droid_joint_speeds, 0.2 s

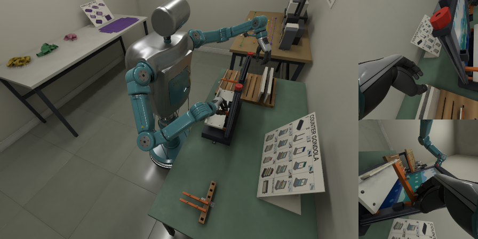R joints 41 34 -30 120 80 -62 -57, 462 -49 977, 45 43 -78, -20 90 38, 5, tips 15 36 124, 23 56 126, 7 56 125. L joints 54 72 -19 102 88 -82 -9, 493 403 1053, 1 -1 -100, -87 50 -1, 26, tips 15 -26 124, 23 -68 126, 6 -68 125. Torso joints 269. Base. Camera 639 -672 1600, -41 53 -74, 82 56 -5

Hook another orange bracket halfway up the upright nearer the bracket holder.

[0.01, -0.03, -0.02, -0.09, 0.03, 0.00, -0.09, 1.00, 0.000, 0.000, 0.000, 0.000, 0.000, 0.000, 0.000, 0.000, 0.000, 0.00, 0.00, 0.00, 0.00, 0.00, 0.00, 0.00, 0.73, 0.000, 0.000, 0.000, 0.000, 0.000, 0.000, 0.000, 0.000, 0.000, 0.000, 0.000, 0.000, 0.00]
